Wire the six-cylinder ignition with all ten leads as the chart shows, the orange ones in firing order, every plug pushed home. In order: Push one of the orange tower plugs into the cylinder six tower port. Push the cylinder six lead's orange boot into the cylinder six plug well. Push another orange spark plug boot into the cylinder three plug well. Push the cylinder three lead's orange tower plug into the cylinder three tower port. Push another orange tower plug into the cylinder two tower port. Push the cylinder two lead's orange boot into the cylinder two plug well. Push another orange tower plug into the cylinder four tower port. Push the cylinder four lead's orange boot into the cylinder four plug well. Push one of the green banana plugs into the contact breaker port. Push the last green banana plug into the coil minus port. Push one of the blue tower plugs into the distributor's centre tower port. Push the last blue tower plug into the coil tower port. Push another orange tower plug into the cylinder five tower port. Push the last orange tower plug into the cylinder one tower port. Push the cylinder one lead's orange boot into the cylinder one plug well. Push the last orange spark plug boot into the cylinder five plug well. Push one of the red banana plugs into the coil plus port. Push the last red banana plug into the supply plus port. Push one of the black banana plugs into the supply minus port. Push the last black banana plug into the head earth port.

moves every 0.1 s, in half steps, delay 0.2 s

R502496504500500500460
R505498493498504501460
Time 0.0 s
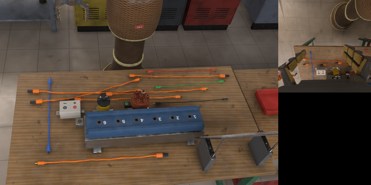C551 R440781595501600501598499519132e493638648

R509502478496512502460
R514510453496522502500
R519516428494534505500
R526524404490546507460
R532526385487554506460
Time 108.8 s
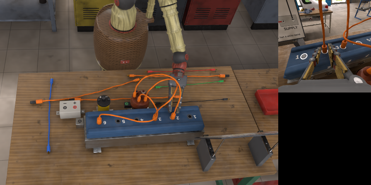C551 R580814479490546412401501512029e545706600

R472482552500538451500
R469486554501544444500
R468492556502548441500
R466496557500550442500
R465498556500552442500
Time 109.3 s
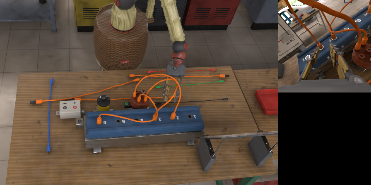C551 R574809492484551416415537538042e540700610

R464504558500552442500
R466504557499554445500
R464506558498556447500
R466506557498556447500
R466510557498556447500
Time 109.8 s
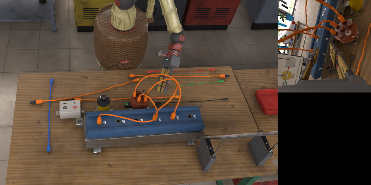C551 R566810506478560423465568564042e534696620

R465512556497558450500
R465512556496562453500
R467514555497562454500
R467516555497564454500
R467516555496564457500
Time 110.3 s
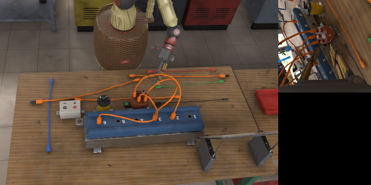C551 R557813521472571435535571562042e527694629

R469516554495566460500
R469520554496568462500
R469520554495568464500
R468520552495568464500
R470522551495570467500
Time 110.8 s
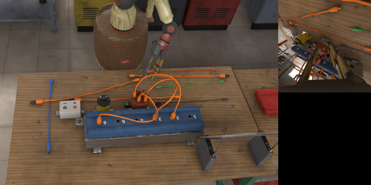C551 R548819537468581451589544515042e522694634

R470522551496570470500
R472526550496572475500
R472526547496572475500
R471526546497572477500
R471526546497574481500
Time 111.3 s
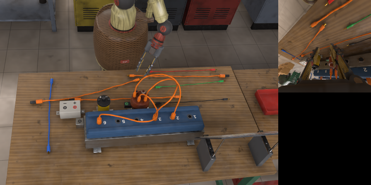C551 R540825551466589469586516452042e519696638

R475530544496574484500
R478532540497570486500
R480538535499562489500
R485542528501550493500
R489542519500534496500
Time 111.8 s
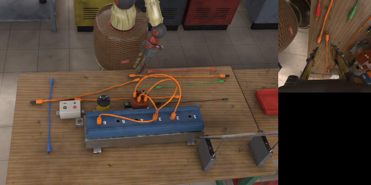C551 R534833562467594487543502410042e518698637

R494538510499518498500
R495528507499508498500
R497518504
hold
hold
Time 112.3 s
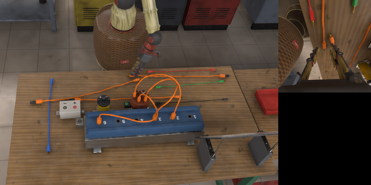C551 R532845567469595498509501400042e520702631

R496498502
hold
hold
hold
R499500503500500500482
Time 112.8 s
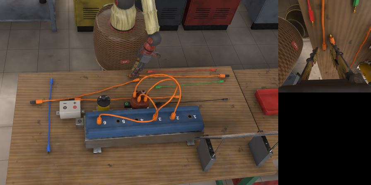C551 R532846567469595497509500400042e520703631

R497504504
R496506504500502500500
R496508504
R497508504
R497508504
R498506501499502498500
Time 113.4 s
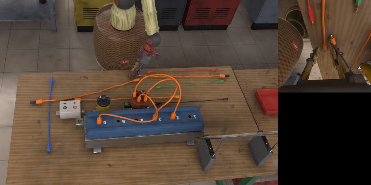C551 R531849568469595498508501400042e521703630

R498506501
R498508501
R498508501
R498508501
R499508503
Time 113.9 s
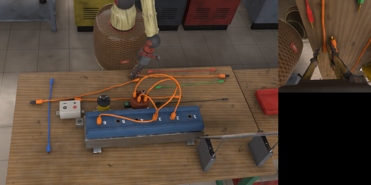C551 R531851568470595498507500400024e521705629

R497508504
R496508502
R498498501
R497496504
hold
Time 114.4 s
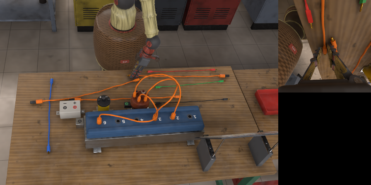C551 R531853568470595498507500400024e522706627

hold
hold
hold
R498498501
R498500501500500500476
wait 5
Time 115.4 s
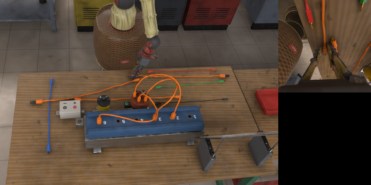C551 R531853568470595498507500400024e522706627

hold
hold
hold
hold
hold
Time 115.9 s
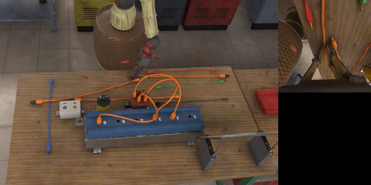C551 R531854568470595498507500400016e522706627

hold
R498494501
R498488501
R496478497
R494470496499500498500
R489460492500500496500
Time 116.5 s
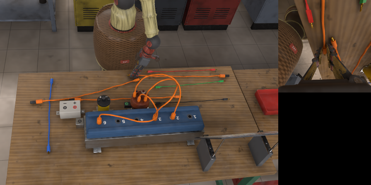C551 R531853568470595498507500400015e522705628

R483450484501500493500
R477438476500502491500
R473428469498504487500
R468418463499504485500
R461410454498502483500
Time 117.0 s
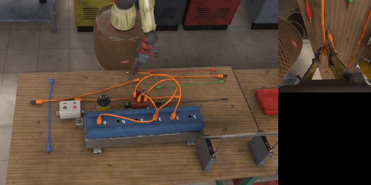C551 R528841564475597498507500400015e517699633

R457404446497502481500
R451400442498504479500
R449400438498504479500e487482500
R448400437497504477500e489488492
R446398438497504477500
